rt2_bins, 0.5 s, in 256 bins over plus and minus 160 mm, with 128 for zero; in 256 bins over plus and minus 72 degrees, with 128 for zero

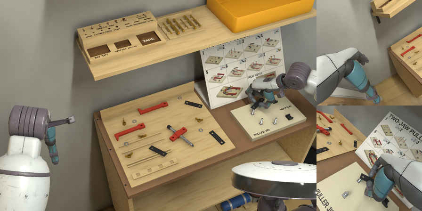R 705 -372 59, 1 3 -100, 94 35 2, 6, tips 24 38 134, 27 73 136, 9 56 79. L 643 495 317, 0 0 -100, -100 0 0, 119, tips 22 14 152, 30 -130 154, 6 -130 154. Base. Camera -136 444 1195, 64 -26 -72, -40 -92 -2

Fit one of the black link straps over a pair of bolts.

0 128 128 120 128 128 127 255 128 128 128 128 128 128 128 128 128 128 128 128 128 128 128 0 128 128 128 128 128 128 128 128 128 128 128 128
